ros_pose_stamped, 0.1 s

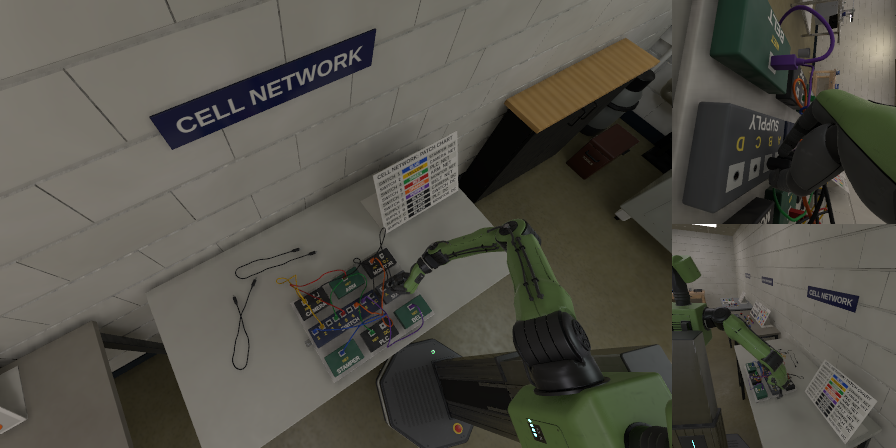R 201 -457 912, 69 -30 -66, 39 92 0, 8, tips 14 30 125, 15 64 126, 6 42 71, -10 40 65. Base. Camera 505 -210 2116, -11 -41 -91, -98 22 2
pose: {position: {x: 0.2012, y: -0.4575, z: 0.9116}, orientation: {x: 0.183, y: 0.893, z: -0.083, w: 0.402}}
gripper: {position: 0.0077}
thumb: {thumb_x: 0.0144, thumb_y: 0.0303, thumb_z: 0.1246}
index: {index_x: 0.0154, index_y: 0.0637, index_z: 0.1258}
middle: {middle_x: 0.0064, middle_y: 0.0423, middle_z: 0.0710}
ring: {ring_x: -0.0099, ring_y: 0.0404, ring_z: 0.0651}
base: {forward: 0.0000, left: 0.0000, turn_left: 0.000}

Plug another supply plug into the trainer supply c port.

pose: {position: {x: 0.1996, y: -0.4571, z: 0.9140}, orientation: {x: 0.181, y: 0.894, z: -0.077, w: 0.402}}
gripper: {position: 0.0079}
thumb: {thumb_x: 0.0146, thumb_y: 0.0304, thumb_z: 0.1246}
index: {index_x: 0.0153, index_y: 0.0633, index_z: 0.1258}
middle: {middle_x: 0.0064, middle_y: 0.0423, middle_z: 0.0731}
ring: {ring_x: -0.0099, ring_y: 0.0402, ring_z: 0.0656}
